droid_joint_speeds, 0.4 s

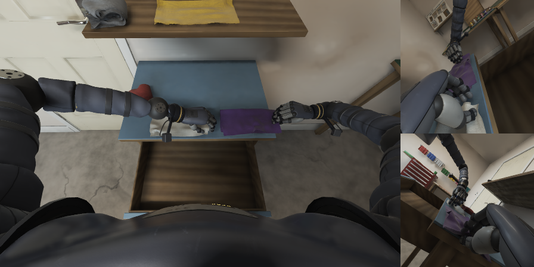R joints 58 52 -100 43 0 95 50, 472 -329 810, 0 71 -70, -1 70 71, 0, tips 15 42 125, 21 59 125, 4 55 127, -13 52 122, -28 51 109. L joints 80 34 -117 104 -53 8 120, 426 -26 821, 4 -34 -94, -9 94 -34, 20, tips 15 -30 124, 21 -64 126, 4 -65 126, -12 -65 122, -27 -67 109. Torso joints 684. Base. Head 0 62. Camera 114 0 1376, 47 0 -88, 0 -100 0

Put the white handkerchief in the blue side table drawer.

[0.00, 0.00, 0.00, 0.00, 0.00, 0.00, 0.00, 1.00, 0.000, 0.000, 0.000, 0.000, 0.000, 0.000, 0.000, 0.000, 0.000, 0.000, 0.000, 0.000, 0.000, 0.000, 0.000, 0.02, 0.01, 0.00, 0.01, 0.01, 0.01, 0.01, 0.74, 0.000, 0.006, -0.001, 0.000, -0.005, 0.001, 0.000, -0.003, -0.001, 0.000, -0.004, 0.000, 0.001, -0.004, 0.000, 0.000, 0.000, 0.000, 0.000, 0.00, 0.00]
